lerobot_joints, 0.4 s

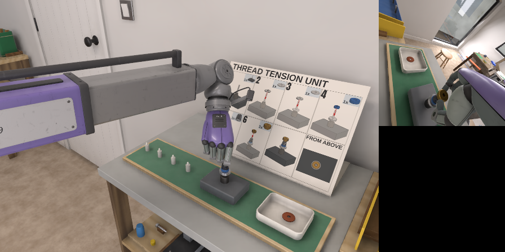R joints 4 86 228 -29 -109 127, 691 -134 99, 1 0 -100, -70 -71 -1, 4, tips 18 30 104, 18 65 105, 7 32 72, -8 29 65, -17 31 57. Torso joints 651. Base. Camera 239 -523 531, 58 66 -48, 74 -67 -3
{"j1.pos": 3.6, "j2.pos": 85.9, "j3.pos": 227.8, "j4.pos": -28.7, "j5.pos": -109.0, "j6.pos": 127.3, "grip.pos": 4, "thumb_x.pos": 17.8, "thumb_y.pos": 29.8, "thumb_z.pos": 104.0, "index_x.pos": 18.1, "index_y.pos": 64.8, "index_z.pos": 105.2, "middle_x.pos": 7.0, "middle_y.pos": 32.2, "middle_z.pos": 71.8, "ring_x.pos": -7.7, "ring_y.pos": 29.0, "ring_z.pos": 64.7, "little_x.pos": -17.1, "little_y.pos": 31.2, "little_z.pos": 57.2, "t1.pos": 651.0, "forward.pos": 0.0, "left.pos": 0.0, "turn_left.pos": 0.0}

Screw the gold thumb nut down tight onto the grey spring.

{"j1.pos": 3.6, "j2.pos": 85.9, "j3.pos": 229.9, "j4.pos": -29.1, "j5.pos": -109.4, "j6.pos": 126.5, "grip.pos": 7, "thumb_x.pos": 17.5, "thumb_y.pos": 27.5, "thumb_z.pos": 104.3, "index_x.pos": 18.1, "index_y.pos": 65.8, "index_z.pos": 105.3, "middle_x.pos": 7.0, "middle_y.pos": 32.2, "middle_z.pos": 70.3, "ring_x.pos": -8.6, "ring_y.pos": 29.0, "ring_z.pos": 64.6, "little_x.pos": -17.1, "little_y.pos": 31.2, "little_z.pos": 56.2, "t1.pos": 651.0, "forward.pos": -0.1, "left.pos": 0.0, "turn_left.pos": 0.0}
